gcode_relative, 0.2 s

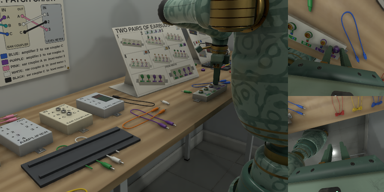R 308 -415 193, 1 1 -100, 26 -97 -1, 25. L 386 -107 42, 0 1 -100, 52 -86 0, 26. Base. Camera -366 832 405, 76 -55 -35, -59 -81 0

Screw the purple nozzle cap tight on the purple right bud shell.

T2 G91 G1 X0.0 Y0.0 Z0.0 A0.1 B0.1 C0.2 S26.2
